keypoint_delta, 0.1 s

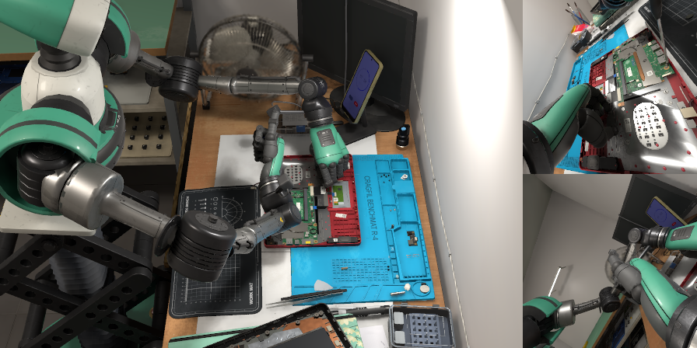R -99 1032 1261, -75 -35 57, 64 -13 76, 0, tips 54 100 77, 23 46 56, 6 44 53, -12 42 46, -29 41 44. L 74 1237 1296, 1 100 -1, -29 2 96, 1, tips 18 -35 107, 18 -59 107, 6 -43 74, -10 -40 66, -22 -39 60. Base. Camera 1246, -4 68 73, 100 6 0

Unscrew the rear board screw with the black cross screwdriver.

R509501509481501463475501467t501500500i500501499m500503499r500502499l500501499 L500506500500500498497500506t500500499i499499501m500500500r500500500l500500500 B500500500
